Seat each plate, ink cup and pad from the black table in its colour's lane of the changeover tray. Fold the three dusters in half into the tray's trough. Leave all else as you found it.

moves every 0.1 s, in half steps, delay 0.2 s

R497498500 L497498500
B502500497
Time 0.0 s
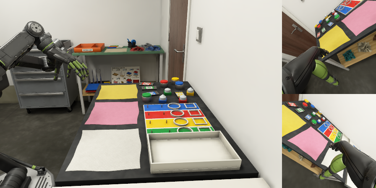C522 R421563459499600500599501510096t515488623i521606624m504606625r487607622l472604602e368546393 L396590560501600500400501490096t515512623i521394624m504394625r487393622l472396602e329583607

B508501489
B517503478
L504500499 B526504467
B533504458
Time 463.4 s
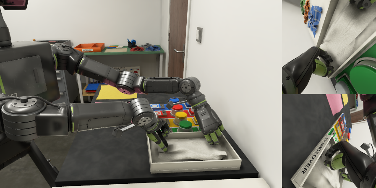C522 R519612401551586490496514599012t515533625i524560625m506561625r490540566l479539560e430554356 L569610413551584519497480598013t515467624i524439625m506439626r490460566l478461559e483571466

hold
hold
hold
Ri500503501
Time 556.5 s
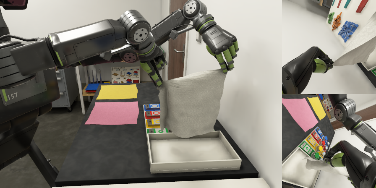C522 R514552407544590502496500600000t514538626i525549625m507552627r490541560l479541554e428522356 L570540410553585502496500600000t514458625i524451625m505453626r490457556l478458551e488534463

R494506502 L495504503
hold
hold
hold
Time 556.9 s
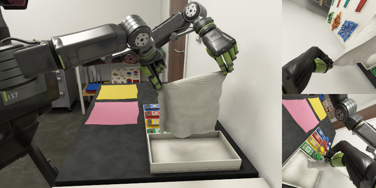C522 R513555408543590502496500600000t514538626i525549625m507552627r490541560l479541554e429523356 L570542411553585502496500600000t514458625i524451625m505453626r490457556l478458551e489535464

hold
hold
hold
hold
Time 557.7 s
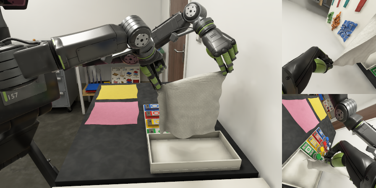C522 R513554408543590502496500600000t514538626i525549625m507552627r490541560l479541554e429523356 L571542411553585502496500600000t514458625i524451625m505453626r490457556l478458551e489535464

R497504502 L497504502
R496512505501500502500 L497510507
R496518508 L496514512
R495520511 L495516513
R496520512498502501500 L496520512
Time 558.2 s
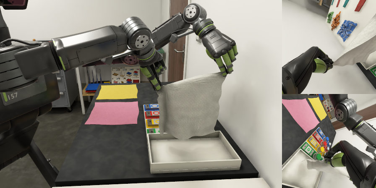C522 R513556409542591502496500600000t514538626i525549625m507552627r490541560l479541554e429524357 L571543411553585502496500600000t514458625i524451625m505453626r490457556l478458551e489536464

R496522512 L496522512
R496522512501500502500 L495522513
R496522512 L495520513
R496524512 L495520511e501512519
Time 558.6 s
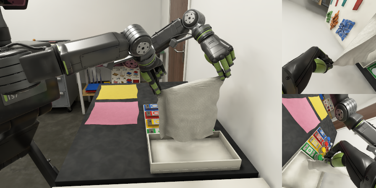C522 R513562412541591501497500600000t514538626i525549625m507552627r490541560l479541554e430527358 L571549415553585502496500600000t514458625i524451625m505453626r490457556l478458551e489543469

R495522511 L496520505e500512510
R495522503 L498520497e499512498
R495520496 L496518483e498508494
R495520486 L495516479e501504487
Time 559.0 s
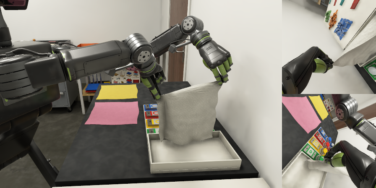C522 R513567415540591502496500600000t514538626i525549625m507552627r490541560l479541554e430529358 L571553417553585502496500600000t514458625i524451625m505453626r490457556l478458551e489546472

R496516481 L497510478499500498500
R497512478 L497508475496500498500
R497512475 L496510473
R496512473 L495510476496500501500
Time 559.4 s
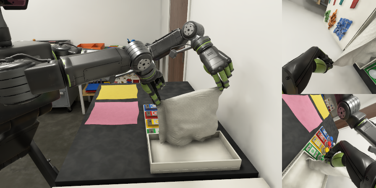C522 R514572412541591502496499600000t514538626i525549625m507552627r490541560l479541554e430532355 L571557412553585501496501600000t514458625i524451625m505453626r490457556l478458551e489548470

R496512473 L497512478
R495512476 L497514478497500500500
R497514478 L495514479
R497518478 L496516481499500498500
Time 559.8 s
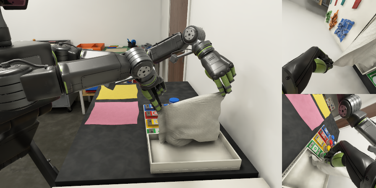C522 R514575406541591502496499600000t514538626i525549625m507552627r490541560l479541554e429534352 L571560407553585499496503600000t514458625i524451625m505453626r490457556l478458551e489549467

R496518481 L496516481498500497500
R496518481 L496518481
R497518478 L496516481
R497518478 L496516481499500498500
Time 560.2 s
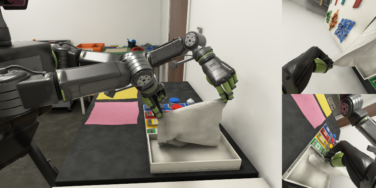C522 R514578402541591502496499600000t514538626i525549625m507552627r490541560l479541554e429536350 L571564403554584498496505600000t514458625i524451625m505453626r490457556l478458551e488551466

R495516479 L496516481497500500500
R496516481 L496518481497500500500
R496518481 L495518479
R497518478 L495516479499500498500
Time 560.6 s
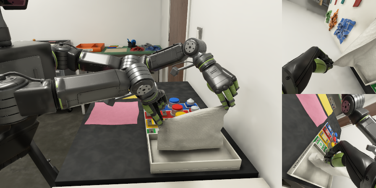C522 R514583397541591502496499600000t514538626i525549625m507552627r490541560l479541554e428539348 L571569398554584497496506600000t515458625i524451625m505453626r490457556l478458551e488553463

R497518478 L496516481
R496518481 L496516481499500498500
R496518481 L496516481
R495516479 L496516481499500498500
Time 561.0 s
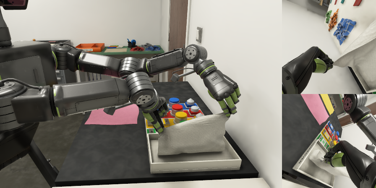C522 R514588393541591502496499600000t514538626i525549625m507552627r490541560l479541554e427542346 L572573394555584496496507600000t514458625i524451625m505453626r490457556l478458551e487555460

R495516479 L496518481496500498500
R497518478 L495518479
R498518480 L496516481
R496516481 L496514481499500498500
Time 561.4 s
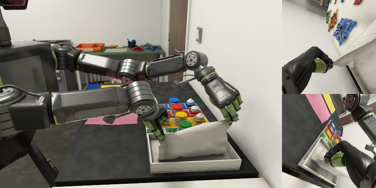C522 R514592388541591502496499600000t514538626i525549625m507552627r490541560l479541554e426545345 L572578389556583495496509600000t515458625i524451625m505453626r490457556l478458551e486557457

R496516481 L496514481
R496516481 L496516483499500498500
R496514483 L496512483
R496510488 L496510488
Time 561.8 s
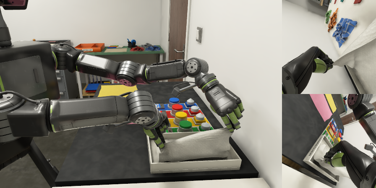C522 R515597384541591502496499600000t514538626i525549625m507552627r490541560l479541554e426547344 L572582385556583494496510599000t515458625i524451625m505453626r490457556l478458551e485557453

R496506491 L496504491499500498500
hold
hold
hold
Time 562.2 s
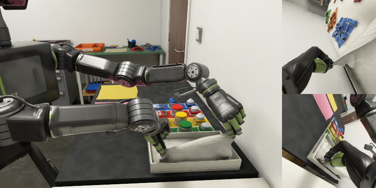C522 R515599381541591502496499600000t514538626i525549625m507552627r490541560l479541554e426548344 L572584383557582494496510599000t515458625i524451625m505453626r490457556l478458551e485557451

hold
R497500502 L495500506501500502500
R496502505 L494504512
R496504508 L494506519501500502500
R495504511 L495508523504500502500
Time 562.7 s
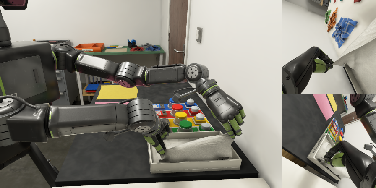C522 R515599382541591502496499600000t514538626i525549625m507552627r490541560l479541554e426549344 L572585383556583494496510599000t515458625i524451625m505453626r490457556l478458551e485558452

R496504512497500500500 L496510525504500502500
R496504512 L495512523504500502500
R495504511 L494512526503500505500
R495506511 L493512525503500505500
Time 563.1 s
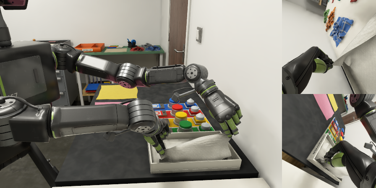C522 R515601384541591501496501600000t514538626i525549625m507552627r490541560l479541554e426549345 L572587388555584496496508600000t514458625i524451625m505453626r490457556l478458551e485560456

R495506511 L495512523504500502500
R495506511 L496514522504500502500
R495506511 L496516522504500502500
R497508510 L495518521504500502500
